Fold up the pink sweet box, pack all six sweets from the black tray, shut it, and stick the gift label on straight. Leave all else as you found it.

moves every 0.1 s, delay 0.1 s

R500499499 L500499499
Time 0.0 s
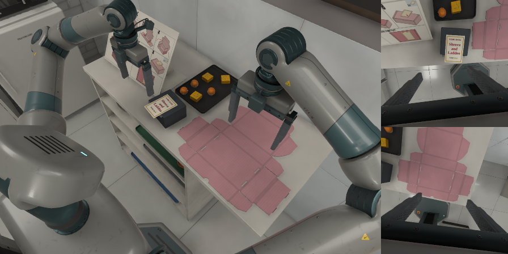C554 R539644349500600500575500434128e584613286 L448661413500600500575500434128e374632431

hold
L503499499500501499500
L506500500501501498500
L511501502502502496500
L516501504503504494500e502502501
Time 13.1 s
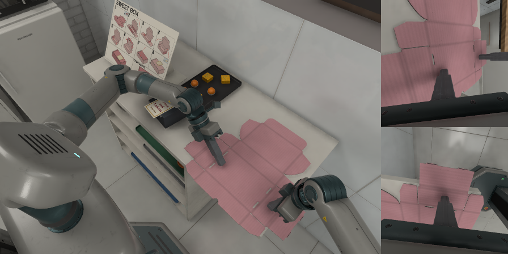C554 R564707317482597519428500431000e587639221 L526707356545577454553436445000e426672432

R464482513499501491500e504479532 L521487508489500489500
R450487520498501488500 L528493515485500486500
R445490522498501487500 L531496518485500486500
R445492522498501487500 L524497513490499490500
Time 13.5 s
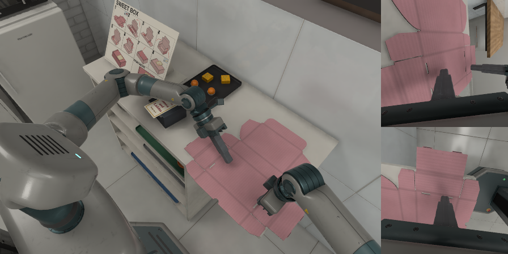C554 R550702323494598517428507431000e589632234 L535704360553563443544422455000e422679430

R445493522498501487500 L513498507495499494500
R446495523499501487500
R446497525499501488500e482477594
R447500527499501491500e476481591
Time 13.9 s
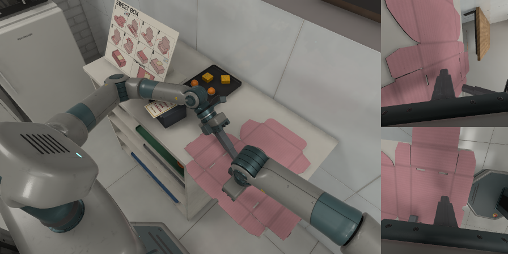C554 R534701330508599515429516432000e588626256 L538703362557558441540418459000e422682430

R450502526499500494500e473486581
R465502518
R481501509
hold
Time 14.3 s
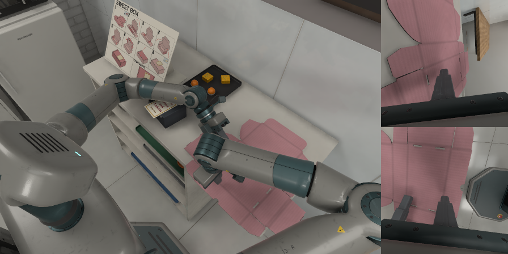C554 R519701338515598514430521432000e580620284 L538703362557557441540418459000e422682430

hold
hold
hold
R500501500501501500540
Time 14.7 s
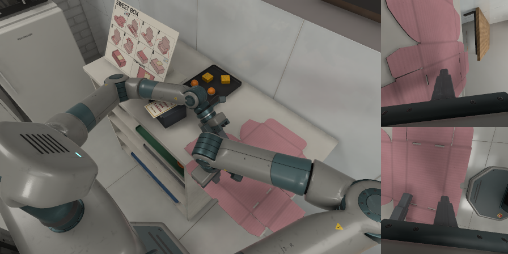C554 R518701339515598514430521432000e579620286 L538703362557557441540418459000e422682430

R501503500501501500540 L499501499
R501503500500501500540 L500506498500501500500
R500502500500500500540 L500512497
R500500500500500500540 L500515497500501500500
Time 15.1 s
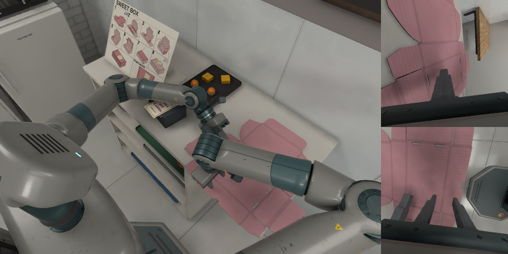C554 R519702339515598514429521433061e579621286 L538704362557557441540418459000e422682429

R499500499500500500540 L500513498
R499499499500500500540 L499508498
R500502500500500500514 L498508497
R502510502
